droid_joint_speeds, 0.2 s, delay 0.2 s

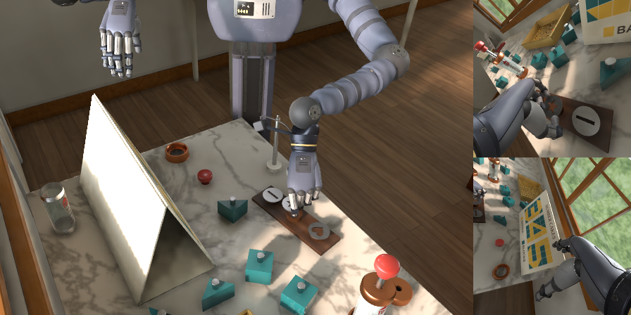R joints 83 71 -56 128 74 -92 53, 460 -280 304, 0 0 -100, 100 0 0, 96, tips 15 -12 123, 21 106 124, 4 106 125, -13 107 122, -28 104 102. L joints 66 27 -77 80 38 -66 59, 663 116 42, 0 0 -100, -100 -1 0, 27, tips 16 -18 107, 16 -76 107, 6 -44 67, -10 -41 60, -21 -40 54. Torso joints 739. Base. Camera 1362 23 787, -76 -5 -65, -6 100 0

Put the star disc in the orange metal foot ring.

[0.01, -0.02, 0.00, -0.01, 0.00, -0.02, 0.00, 0.00, 0.000, 0.000, 0.000, 0.000, 0.000, 0.000, 0.000, 0.000, 0.000, 0.000, 0.000, 0.000, 0.000, 0.000, 0.000, 0.03, -0.30, -0.14, 0.30, -0.15, -0.42, 0.46, 0.88, 0.000, 0.000, 0.000, 0.000, 0.000, 0.000, 0.000, 0.000, 0.000, 0.000, 0.000, 0.000, 0.000, 0.000, 0.000, -0.002, 0.000, 0.000, 0.00]
